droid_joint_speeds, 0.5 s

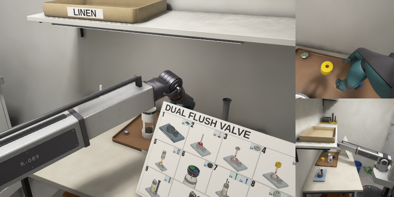R joints 1 96 228 14 -58 0, 867 45 86, 0 24 -97, 100 0 0, 34, tips 15 11 122, 15 84 123, 6 36 87, -8 31 78, -18 32 70. Torso joints 508. Base. Camera 119 -657 661, 57 69 -44, 76 -65 -1

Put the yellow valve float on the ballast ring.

[0.00, -0.01, 0.001, 0.00, 0.01, 0.00, 0.63, 0.000, 0.000, 0.000, 0.000, 0.000, 0.000, 0.000, 0.000, 0.000, 0.000, 0.000, 0.000, 0.000, 0.000, 0.000, 0.000, 0.000, 0.000, 0.000]
